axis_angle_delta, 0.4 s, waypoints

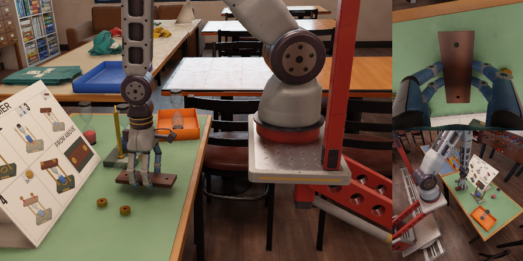R 627 53 821, 0 0 -100, 11 99 0, 51, tips 18 -34 146, 18 33 146, -18 33 146, -18 -34 146. Base. Camera 369 939 1337, 12 -91 -39, -99 -12 -3

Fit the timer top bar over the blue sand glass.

position: -0.5 -3.9 7.6; rotation: 0.00 0.00 -1.00 20.4; gripper: 3.6; thumb: 0.0 1.4 -0.3; index: 0.0 -2.0 -0.5; middle: 0.0 -2.0 -0.5; ring: 0.0 2.0 -0.5
base: 0.0 0.0 0.0
